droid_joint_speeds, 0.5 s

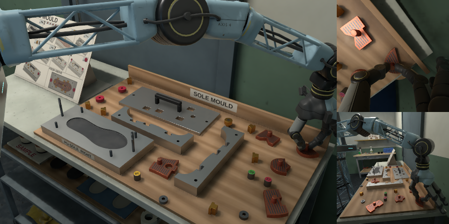R joints -8 85 -20 33 22 65 7, 991 38 48, 0 0 -100, 98 -19 0, 7, tips 0 -18 175, 30 114 166, 0 13 177, -30 114 166. Torso joints 681. Base. Camera 314 -640 729, 26 79 -55, 95 -32 0

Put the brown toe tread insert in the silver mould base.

[-0.14, -0.41, -0.03, 0.64, 0.05, -0.19, -0.34, 1.00, 0.000, 0.000, 0.000, 0.000, -0.022, 0.013, 0.000, 0.000, 0.000, 0.000, -0.020, 0.013, -0.002, 0.000, 0.000, 0.000]
